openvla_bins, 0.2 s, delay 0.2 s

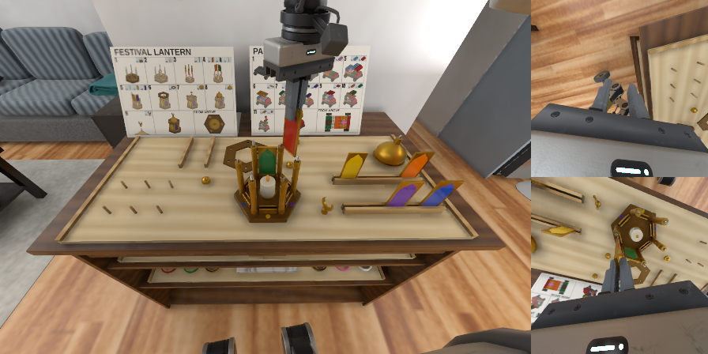R 55 -126 378, -1 70 72, -86 36 -36, 4. L -460 90 238, 0 69 72, 45 -64 62, 30. Base. Head -9 46. Camera 428, 0 -70 -72

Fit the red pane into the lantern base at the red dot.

128 137 138 128 128 128 14 128 128 128 128 128 128 69 128 128 128 128 128
